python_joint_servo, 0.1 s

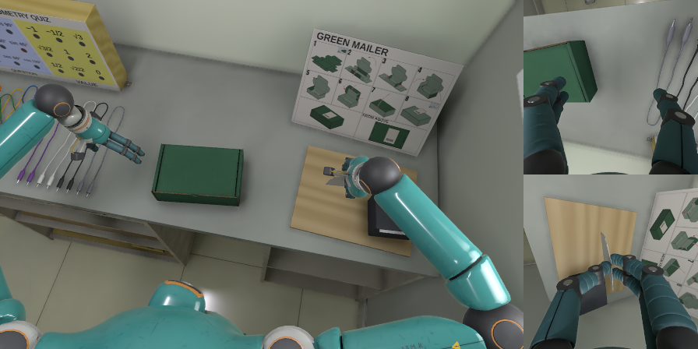R joints 92 107 -70 120 93 -69 44, 455 -398 1046, 40 -2 -92, 91 -9 40, 0, tips 0 -7 145, 12 6 146, -12 7 146. L joints 84 60 -50 87 94 -94 -60, 540 209 993, 2 -20 -98, 26 95 -19, 125, tips 0 72 146, 12 -70 147, -12 -70 147. Torso joints 460. Base. Camera 84 -167 1855, 42 -2 -91, 1 -100 3
right.servo_j([1.603, 1.872, -1.228, 2.097, 1.616, -1.205, 0.763])
right.gripper.move(0.000)
right.move_thumb(0.000, -0.007, 0.145)
right.move_index(0.012, 0.006, 0.146)
right.move_middle(-0.012, 0.007, 0.146)
left.servo_j([1.460, 1.055, -0.877, 1.520, 1.640, -1.643, -1.052])
left.gripper.move(0.125)
left.move_thumb(0.000, 0.072, 0.146)
left.move_index(0.012, -0.070, 0.147)
left.move_middle(-0.012, -0.070, 0.147)
torso.move(0.460)
base.move(0.000, 0.000, 0.000)

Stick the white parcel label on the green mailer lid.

right.servo_j([1.721, 1.737, -1.294, 2.115, 1.576, -1.268, 0.910])
right.move_thumb(0.000, 0.000, 0.142)
right.move_index(0.012, 0.000, 0.144)
right.move_middle(-0.012, 0.001, 0.144)
left.servo_j([1.462, 1.057, -0.875, 1.522, 1.641, -1.643, -1.051])
left.gripper.move(0.124)
left.move_thumb(0.000, 0.071, 0.146)
